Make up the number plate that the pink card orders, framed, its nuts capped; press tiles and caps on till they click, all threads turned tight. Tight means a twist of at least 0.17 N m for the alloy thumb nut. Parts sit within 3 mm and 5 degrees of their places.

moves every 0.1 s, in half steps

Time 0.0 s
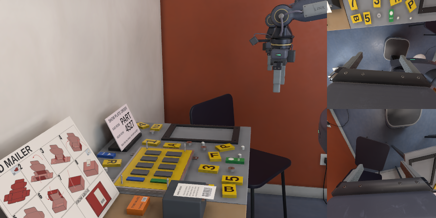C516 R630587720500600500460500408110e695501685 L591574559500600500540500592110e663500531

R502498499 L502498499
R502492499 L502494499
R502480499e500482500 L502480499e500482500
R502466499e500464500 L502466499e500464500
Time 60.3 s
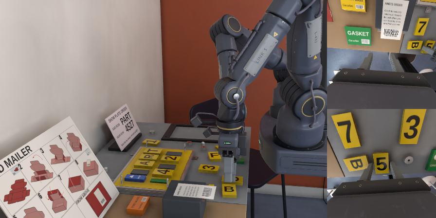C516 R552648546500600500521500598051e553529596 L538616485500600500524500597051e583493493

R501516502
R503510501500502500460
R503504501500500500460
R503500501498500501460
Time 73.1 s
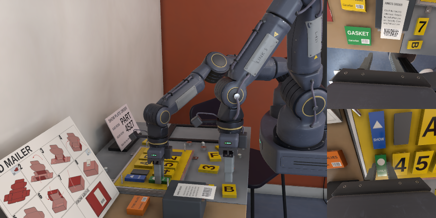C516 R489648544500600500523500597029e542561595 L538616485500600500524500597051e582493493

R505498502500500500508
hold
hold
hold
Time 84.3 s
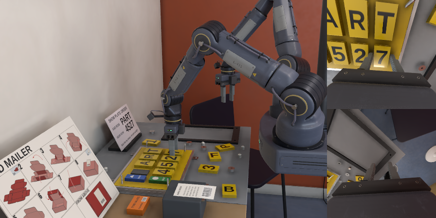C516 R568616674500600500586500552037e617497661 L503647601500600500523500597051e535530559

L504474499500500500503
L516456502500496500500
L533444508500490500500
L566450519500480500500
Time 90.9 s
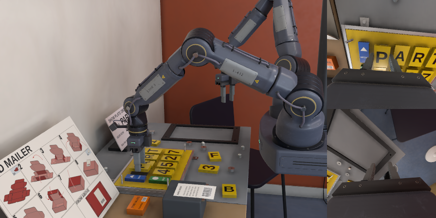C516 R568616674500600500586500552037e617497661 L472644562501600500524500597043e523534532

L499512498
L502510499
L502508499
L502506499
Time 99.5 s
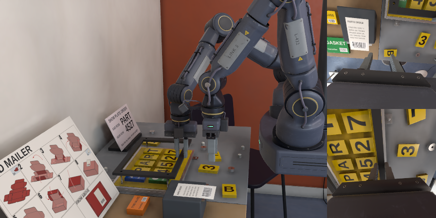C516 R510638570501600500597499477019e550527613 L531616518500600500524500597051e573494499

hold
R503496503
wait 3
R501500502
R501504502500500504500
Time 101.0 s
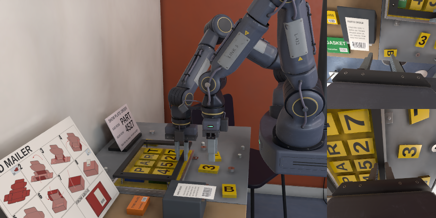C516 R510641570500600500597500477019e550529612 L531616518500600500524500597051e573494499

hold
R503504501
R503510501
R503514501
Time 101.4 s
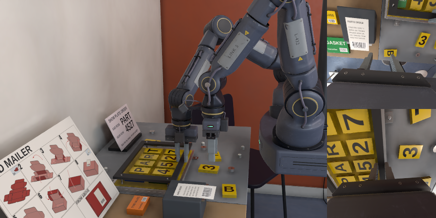C516 R510642570500600500597500477019e549529612 L531616518500600500524500597051e573494499

R503514501
R503514501
R503512501
R503510501
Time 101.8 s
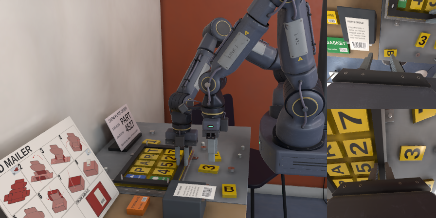C516 R510646570500600500597500477019e548531611 L531616518500600500524500597051e573494499

R503508501
R503506501
R503506501
hold
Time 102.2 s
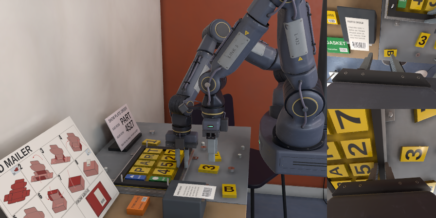C516 R510648570499600500597501477019e548533610 L531616518500600500524500597051e573494499

hold
R503498501500500500510
R503498501500500500504
hold
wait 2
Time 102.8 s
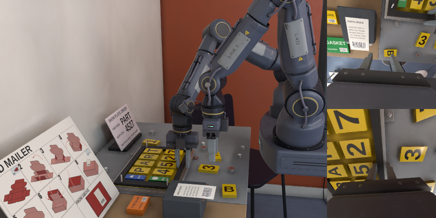C516 R510647570499600500597501477023e548533610 L531616518500600500524500597051e573494499

hold
hold
R503498501
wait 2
R503486501 L508502510500498500484
R500472506500498500513 L513508521
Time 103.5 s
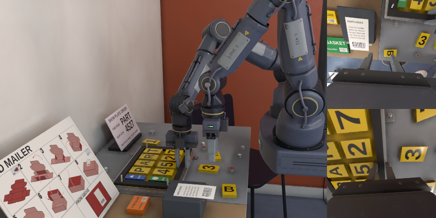C516 R510647570499600500597501477023e548532610 L532616518500600500523500597051e573494499

R493460531500492500500 L520518539500492500500
R484458562500484500500 L527526558500482500500
R474464592499474498500 L539536577500464500500
R469474613499466498500 L543542588501448502500
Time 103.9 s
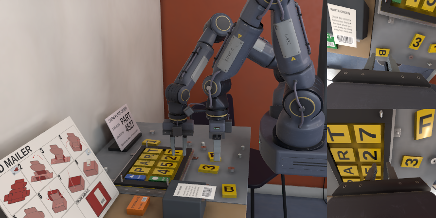C516 R507639582500600500599500488035e550528621 L537622530501600500509500600035e566495507

R466482621500464500500 L546546594501434502500
R467488623500464500500 L547548593500422500500
R466492621500464500500 L547548591500414500500
R464496622501462502500 L545550588500410500500
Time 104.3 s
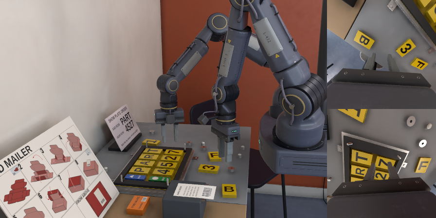C516 R499636608500600500599500515036e552529640 L547633550500600499456501590035e558498535

R466498621501462502500 L539548577503414501500
R467500618500464500500 L531544563503424501500
R465502619500464500500 L526540550502438499500
R466506616500464500500 L518534536502454499500
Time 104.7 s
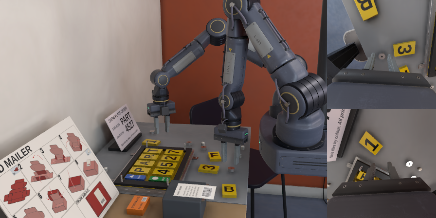C516 R491636634500600499591500542036e554535655 L554643564500600499414500551035e559506559

R466510616500464500500 L512526519502474499500
R466512616501464502500 L505518507502490499500
R468518609501466502500 L503510501
R471524602501468502500 L502502499500500500500
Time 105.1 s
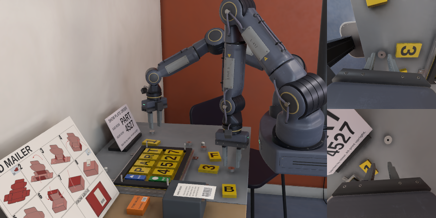C516 R483639660500600499577500564036e554547664 L555647567500600500408500540035e557510564

R476528580500474500500
R483530560502480499500
R491528532503488501500 L501500497
R498522512
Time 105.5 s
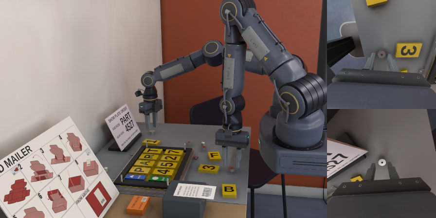C516 R479646673501600499567500575036e552559665 L555647567500600500408500540035e558510564

hold
hold
R501498497
hold
R501500497
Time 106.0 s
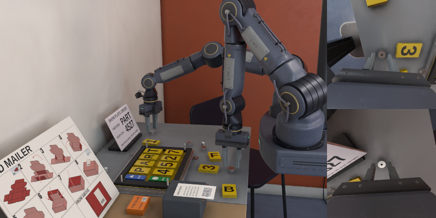C516 R479647674500600500566500575036e552560665 L555647567500600500408500540035e558511564

R504504499 L499504498
R504510500 L499510496
R504512500 L499514496
R502512499 L499514498
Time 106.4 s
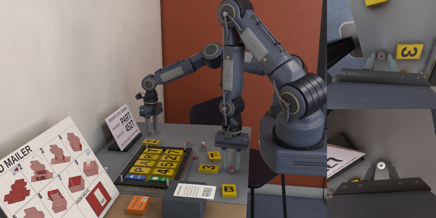C516 R480650674500600500567500575036e552561665 L554649567500600500408500540035e556512565

R501508497 L502510499
R501504497500500500465 L502504499501498502465
hold
L501500497500500500500
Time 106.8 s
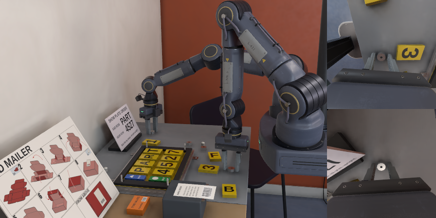C516 R480651674500600500567500575036e552562665 L554651567500600500408500540034e555514567

hold
hold
hold
R502496499 L501498497
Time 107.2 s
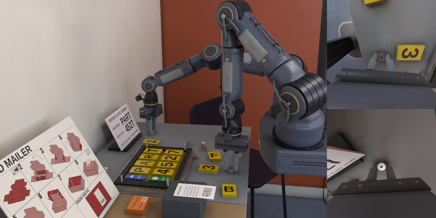C516 R480651674500600500567500575024e552562665 L554651567500600500408500540024e555514566

R501486497 L501488497
R502472495 L500474496
R502448482500496500500 L490454491500494500500
R500432468500494500500 L474438484500486500500
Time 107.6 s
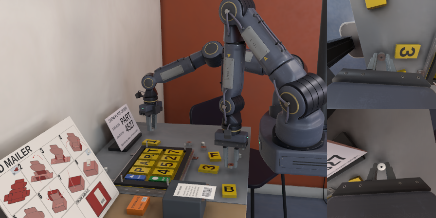C516 R480647673500600500566500575024e552558665 L554647566500600500408500539024e558509562

R497424439500490500500 L450430470500474500500e516444416
R495432412500484500500 L429434457500462500500
R494446393500480500500 L412446446500454500500
R494464386500480500500 L407462444500452500500
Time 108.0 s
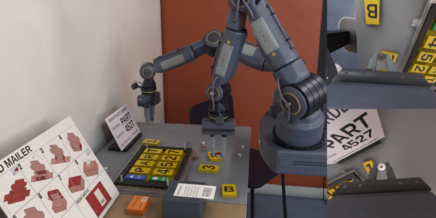C516 R478632656500600500557500582024e552546660 L539632558500600500401500513024e560499544

R494480382500478500500 L402474442498450501500
R493492384500478500500 L402484442498450501500
R494504386500480500500 L399494441499448503500
R495516401500482500500e477520458 L402504442501450502500
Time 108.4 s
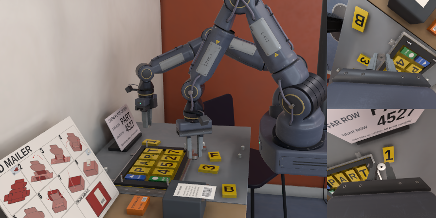C516 R476630631500600500543500590024e548544649 L517628545500600500403500475024e554501537

R498528423498486501500e479526468 L410514447501454502500
R499534449498492501500e481526473 L422522453498458501500
R500530472500496500500e486524482 L439530464498466501500
R503522490500498500500 L458534476501478502500
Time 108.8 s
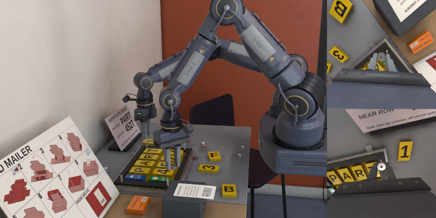C516 R476636618500600500537500593024e544548643 L500633535501600500416500446024e543509536

R502508499 L480528488501490502500
L494520496
R503498501
L503502501500500500500
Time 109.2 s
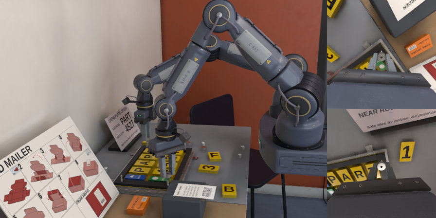C516 R476638618500600500536500593024e544549643 L496638533500600500418500442024e539513536

hold
hold
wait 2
R501502502 L502500499
R501504502 L500504500
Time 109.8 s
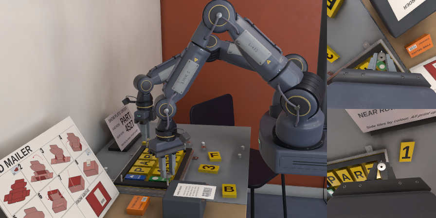C516 R476638618500600500536500593024e544549643 L497638533500600500418500442024e539513536

R501506502 L500506500
R500506500 L502506499
R502506499 L502506499
R504506499 L502506499
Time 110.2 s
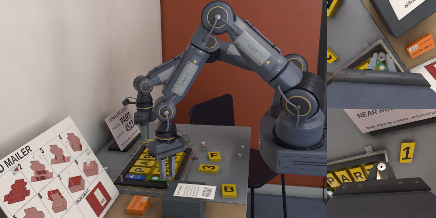C516 R475639619500600500536500593024e544550643 L496640533500600500418500442024e538514536

L502504499
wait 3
R504504499
R506502498
R506502500
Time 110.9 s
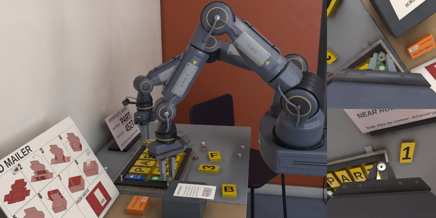C516 R475639618500600500536500593024e544550643 L496640533500600500418500442024e537514536

R505502502
hold
R499496503
R496496501
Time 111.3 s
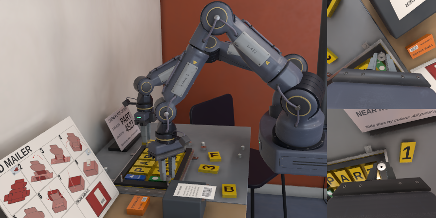C516 R476640618500600499536500593024e544550643 L496640533500600500418500442024e537514536

hold
R497498499
R499498498
R501498497
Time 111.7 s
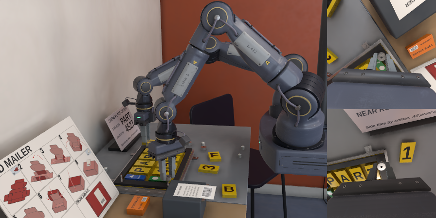C516 R475640618501600500536500593024e544551643 L496640533500600500418500442024e537514536

R503498497
R504498499
R504498500
R503500501
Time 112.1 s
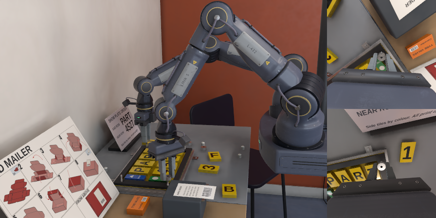C516 R476640618500600500536500593024e544550643 L496640533500600500418500442024e537514536

R501502502
R500502500
hold
hold
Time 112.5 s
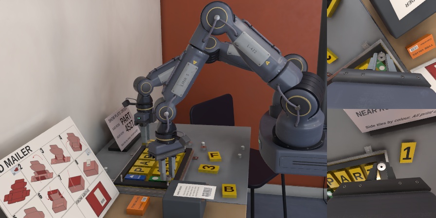C516 R475640618500600500536500593024e544551643 L496640533500600500418500442024e537514536

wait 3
R501500497
hold
hold
R501504497 L502504499
R501510497 L502512499
R501514497 L502516499
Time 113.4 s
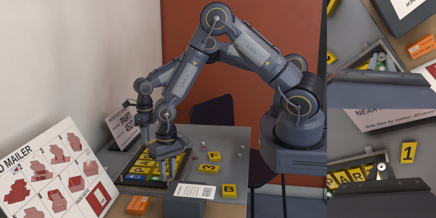C516 R476641618500600500536500593024e543552643 L496642533500600500418500442024e537515536

R501514497 L502514499
R502512499 L502508499
R502508499 L502506499
R502504499500504500500 L502504499500504500500
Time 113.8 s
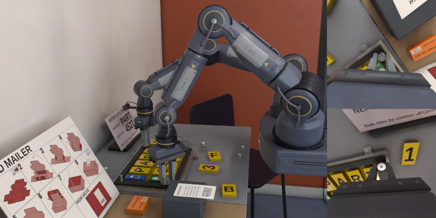C516 R476644618500600500536500593024e543553643 L496644533500600500418500442024e535517536

R502500499500510500500 L502500499500510500500
R499500498500524500500 L502500499500524500500
R499500498500544500500 L502500499500542500500
R500500500501574502500 L502502499500572500500
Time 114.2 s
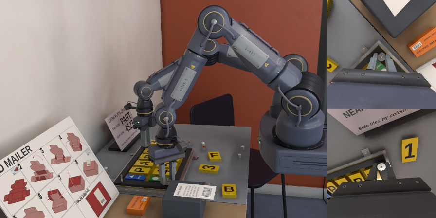C516 R476644618500600500553500585024e543553642 L496644533500600500409500458023e535517534

R502500499501600502500 L502502499500600500500
R502500499500612500500 L502502499500612500500
R502500499500614500500 L502502499500614500500e492506447
R502500499500614500500 L502502499500614500500
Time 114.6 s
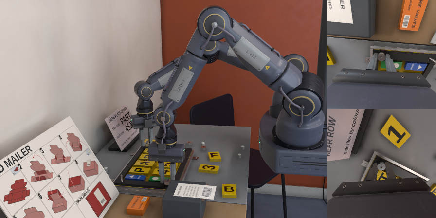C516 R476644618500600500597500523024e543550639 L496644533500600500406500534023e534517525

R501500497500616500500 L502502499502616499500
R501500497500616500500 L502502499502616499500
R501500497500614500500 L502502499500616500500
R501500497500614500500 L502502499500614500500
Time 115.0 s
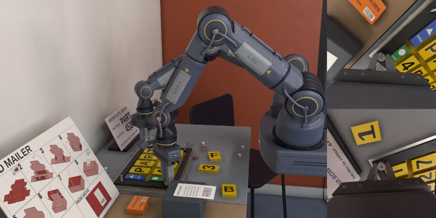C516 R476644618500600500581500442024e543548635 L496644533500600500464500593023e533518516

R501500497500614500500 L502502499500614500500
R501500497500616500500 L502502499500616500500
R501500497500616500500 L502502499500616500500
R501500497500614500500 L502502499500614500500
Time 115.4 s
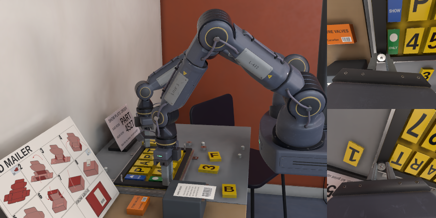C516 R476644618500600500510500400023e542546630 L496644533500600500547500588023e532521507

R501500497500614500500 L502502499500614500500
R501500497500614500500e499500481 L502502499500614500500
R501500497500614500500 L502502499500614500500
R501500497500614500500 L500502500500614500500
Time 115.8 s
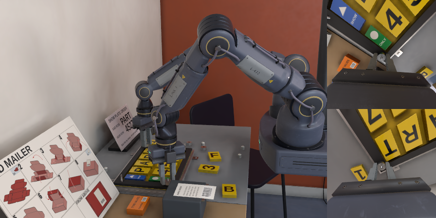C516 R476645618500600500431500427023e542545625 L496644533500600500597500523023e532524500

R501500497500612500500 L500502500500614500500
R499500498500612500500 L500502500500614500500e496528463
R499500498500616500500 L502502499500616500500
R499500498500614500500 L502502499500614500500
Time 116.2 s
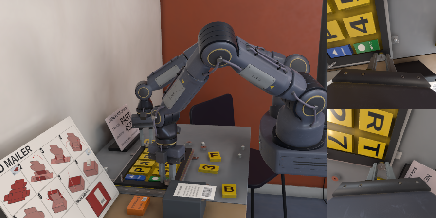C516 R476645618500600500400500493023e542544620 L496644533500600500587500451023e532529493

R499500498500610500500 L502502499500610500500
R499500498500592500500 L500502500500592500500
R499500498500572500500 L500502500500572500500
R499500498501550502500 L500502500500552500500
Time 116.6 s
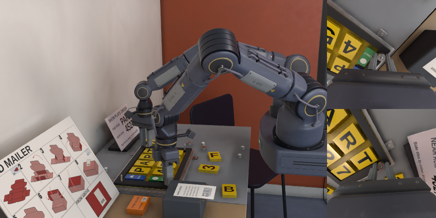C516 R476645618501600500426500567023e542545616 L496644533500600500526500403023e532532488

R499500498501534502500 L500502500500534500500
R499500498500518500500 L500502500500518500500
hold
hold
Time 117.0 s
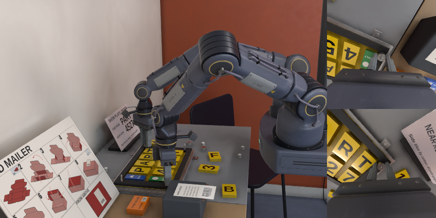C516 R476645618501600500438500578023e542545614 L496644533500600500509500400023e532533487

R499500498499496503510 L500502500500496500510
R499500498499488503509 L500502500500490500509
R499500498498474501500 L500502500500474500500
R502498499500456500500 L500500500500454500500
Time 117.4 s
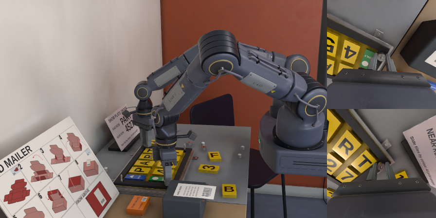C516 R475645618500600500431500572029e542545615 L496644533500600500518500402026e532532488

R503498501500426500500 L502500499500424500500e499492513
R503496501500398500500 L504496500498398501500
R503498503500386500500 L503496503498388501500
R503498503498384501500 L501498502500384500500
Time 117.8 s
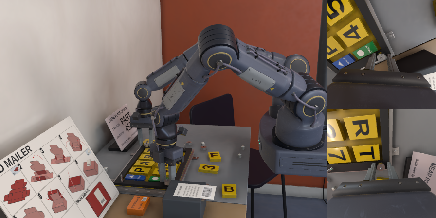C516 R475645618500600501401500512032e542544619 L496644533500600500576499435032e532529492

R503498501498384501500 L503498501500384500500
R503498501500384500500 L503498501500384500500e499484526
R504498500500384500500 L503498501500384500500
R503498501500384500500 L502498499500382500500
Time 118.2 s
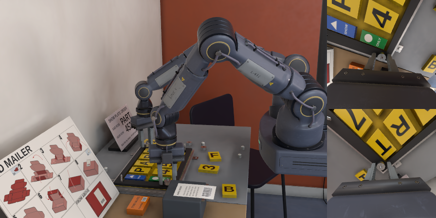C516 R475644618500600500420500440032e542544624 L496645533500600500600500505032e532525498

R503498501500384500500 L503498501500384500500
R503500501500384500500 L503498501500386500500
R503500501500384500500 L503498501500386500500
R503498501500386500500 L503498501499384498500
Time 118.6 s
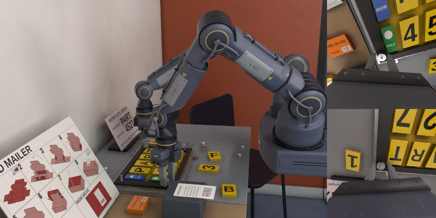C516 R475645618500600500505500400032e542546629 L496644533500600501551499586032e532521507

R503498501500386500500 L503498501499386498500
R503498501500384500500 L501498502500384500500e499492537
R503500501500386500500 L503498501498386501500
R504500499500386500500e499518526 L502500499500386500500
